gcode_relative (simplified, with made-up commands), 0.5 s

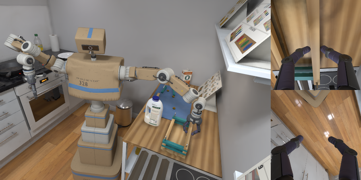R 294 -311 257, 1 0 -100, 80 61 0, 62, tips 0 -40 146, 0 39 147. L 313 730 96, 0 -1 -100, 34 94 -1, 24, tips 0 19 146, 0 -21 147. Base. Camera 1109 377 837, -87 -4 -50, -9 99 7

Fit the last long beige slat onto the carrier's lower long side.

T2 G91 G1 X-3.6 Y-0.4 Z25.7 A0.0 B0.0 C0.0 S32.8
T2 M100 (thumb) 0.0 1.5 -0.1
T2 M100 (index) 0.0 0.5 -0.2
